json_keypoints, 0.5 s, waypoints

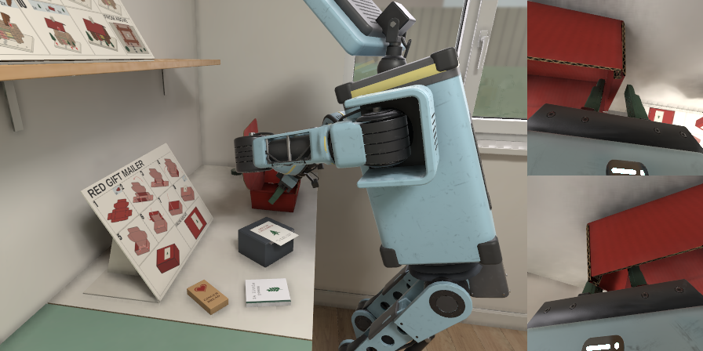R 496 -273 57, 53 15 -83, -28 96 -1, 36. L 440 -53 56, 54 17 -82, -28 96 1, 36. Base. Camera -61 934 535, 45 -83 -34, -87 -49 2
{"right": {"points": [432.2, -290.9, 157.4, 503.9, -299.9, 57.5, 488.1, -245.8, 57.2]}, "left": {"points": [374.6, -72.5, 155.2, 431.8, -25.7, 56.6, 447.5, -79.7, 56.1]}, "base": [0.0, 0.0, 0.000]}

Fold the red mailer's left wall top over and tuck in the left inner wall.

{"right": {"points": [431.3, -290.2, 151.6, 502.8, -299.0, 51.7, 487.1, -245.2, 51.4]}, "left": {"points": [373.3, -71.0, 148.4, 430.2, -24.6, 49.4, 445.9, -78.6, 49.1]}, "base": [0.1, 0.0, 0.000]}
